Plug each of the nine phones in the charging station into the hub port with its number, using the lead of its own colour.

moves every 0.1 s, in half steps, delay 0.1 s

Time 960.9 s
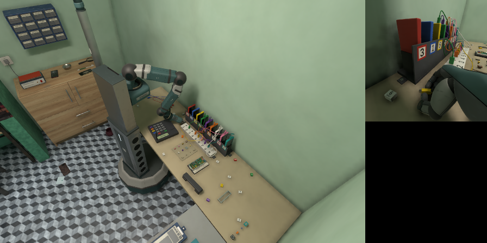C546 R504810552540576551579500439005t517533607i518562608m506544574e498691543

R498502502517510486500t501500499m500500501
hold
hold
hold
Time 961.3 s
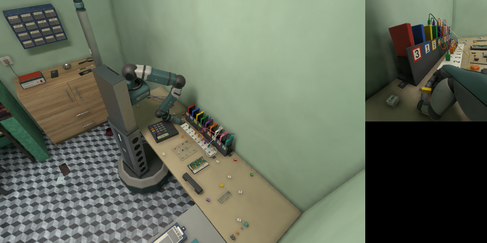C546 R504809553549567556575500434004t518533606i518561607m506544574e497698543

Rt500500501
hold
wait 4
Rm501500501
hold
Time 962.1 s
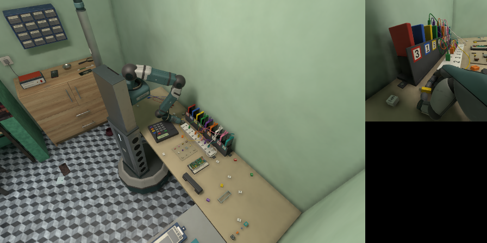C546 R504809553549567555575500434005t518533607i518561607m506543574e497698543

hold
Rm500500501
Rt499505500i500496501
Rm499500500
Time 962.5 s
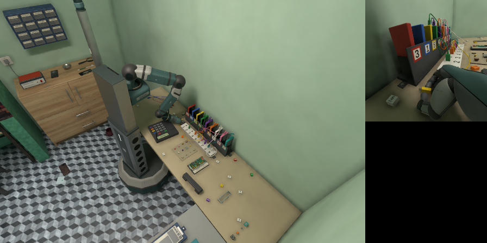C546 R504809553549567555575500434004t518533607i518561607m507543574e497698543

Ri501495500
Ri500500499
Rt501499499i501497499
Rt501504496i501492496m500500498
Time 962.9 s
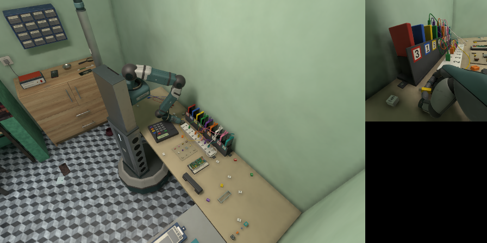C546 R504809553549567555575500434000t517537607i518558608m506543574e497698543

Rt501509493i502487493m500500497
Rt501508495i502490494m500500497
Rt501509496i502490495m500500497
Rm500500497
